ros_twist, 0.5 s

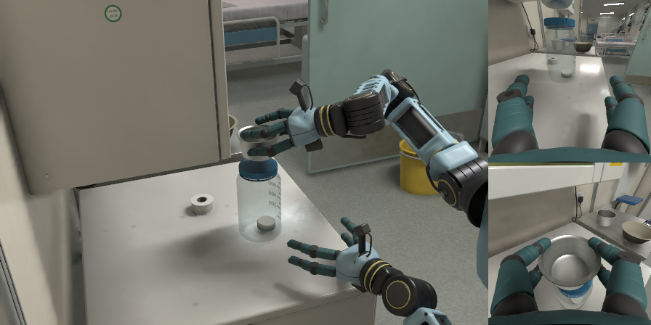R 480 -385 243, 73 -60 -32, -64 -77 1, 53, tips 19 -34 131, 19 34 131, -19 40 131, -19 -40 131. L 406 -233 64, 26 -96 -8, -97 -26 0, 112, tips 19 66 131, 19 -66 132, -19 -66 132, -19 66 131. Camera 780 525 675, -25 -85 -46, -95 30 -4

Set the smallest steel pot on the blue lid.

right_twist: {linear: {x: 0.000, y: -0.004, z: -0.003}, angular: {x: 0.01, y: 0.00, z: 0.00}}
right_gripper: {position: 0.053}
right_thumb: {thumb_x: 0.000, thumb_y: 0.000, thumb_z: 0.000}
right_index: {index_x: 0.000, index_y: 0.000, index_z: 0.000}
right_middle: {middle_x: 0.000, middle_y: -0.009, middle_z: -0.006}
right_ring: {ring_x: 0.000, ring_y: 0.009, ring_z: -0.005}
left_twist: {linear: {x: 0.000, y: 0.000, z: 0.000}, angular: {x: 0.00, y: 0.00, z: 0.00}}
left_gripper: {position: 0.112}
left_thumb: {thumb_x: 0.000, thumb_y: 0.000, thumb_z: 0.000}
left_index: {index_x: 0.000, index_y: 0.000, index_z: 0.000}
left_middle: {middle_x: 0.000, middle_y: 0.000, middle_z: 0.000}
left_ring: {ring_x: 0.000, ring_y: 0.000, ring_z: 0.000}
